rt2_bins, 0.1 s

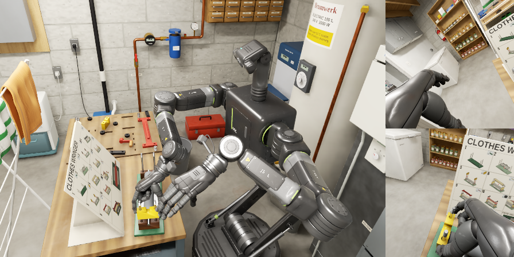R 547 166 107, 12 43 -90, 96 -27 0, 49, tips 15 4 125, 15 89 125, 6 45 63, -10 43 56, -22 42 50. L 496 331 272, 34 7 -94, -92 -18 -34, 96, tips 15 12 123, 21 -106 124, 4 -106 125, -13 -107 122, -28 -104 102. Base. Camera 682 844 881, -34 -77 -54, -92 38 3

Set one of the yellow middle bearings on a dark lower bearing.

0 128 128 123 128 128 128 166 128 126 128 127 131 128 128 128 128 128 128 128 128 128 128 128 128 128 128 128 128 0 128 128 128 128 128 128 128 128 128 128 128 128 128 128 128 128 128 128
